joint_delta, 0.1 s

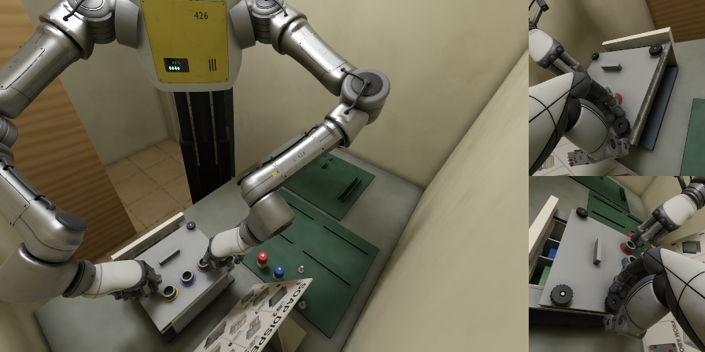R joints 54 43 -65 80 104 -61 -71, 629 -167 135, 1 0 -100, -23 97 -1, 33, tips 15 26 134, 26 75 135, 7 75 135, -11 44 71. L joints 68 41 -92 95 99 -33 -39, 585 53 133, 0 2 -100, 6 100 2, 32, tips 15 -27 134, 26 -75 135, 6 -75 135, -11 -43 71. Torso joints 927. Base. Camera 924 50 752, -72 18 -67, 19 98 6

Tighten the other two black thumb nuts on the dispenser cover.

R532450501410537374333501t500501500i500500500m500500500r500500500 L473531467570210581873501t500501500i500500500m501500500r500500501 B500500500
